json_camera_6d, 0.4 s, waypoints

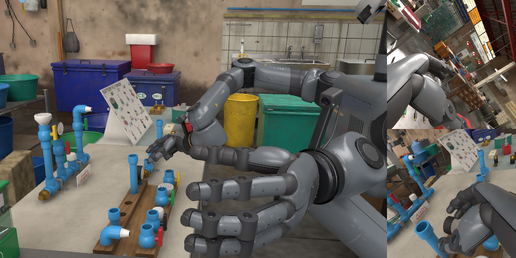R -128 82 1028, -83 55 9, -8 -29 95, 46, tips 17 15 123, 26 78 125, 6 78 125, -13 40 67. L 7 45 327, -100 -9 -1, 2 -30 96, 96, tips 17 13 122, 29 -106 123, 6 -107 125, -18 -107 121. Base. Camera 479, 2 -96 -29
{"right": {"position": [-0.128, 0.082, 1.028], "rotation": [-0.549, -0.786, -0.284, -0.084, -0.286, 0.955], "gripper": 0.046, "thumb": [0.017, 0.015, 0.123], "index": [0.026, 0.078, 0.125], "middle": [0.006, 0.078, 0.125], "ring": [-0.013, 0.040, 0.067]}, "left": {"position": [0.007, 0.045, 0.327], "rotation": [0.091, -0.951, -0.296, 0.017, -0.296, 0.955], "gripper": 0.096, "thumb": [0.017, 0.013, 0.122], "index": [0.029, -0.106, 0.123], "middle": [0.006, -0.107, 0.125], "ring": [-0.018, -0.107, 0.121]}, "base": [0.000, 0.000, 0.000]}

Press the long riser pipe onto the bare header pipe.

{"right": {"position": [-0.131, 0.086, 1.014], "rotation": [-0.546, -0.788, -0.283, -0.084, -0.285, 0.955], "gripper": 0.047, "thumb": [0.017, 0.015, 0.123], "index": [0.026, 0.079, 0.125], "middle": [0.006, 0.079, 0.125], "ring": [-0.013, 0.040, 0.066]}, "left": {"position": [0.007, 0.044, 0.328], "rotation": [0.092, -0.951, -0.295, 0.017, -0.295, 0.955], "gripper": 0.096, "thumb": [0.017, 0.013, 0.122], "index": [0.029, -0.106, 0.124], "middle": [0.006, -0.107, 0.125], "ring": [-0.018, -0.107, 0.121]}, "base": [0.000, 0.000, 0.000]}
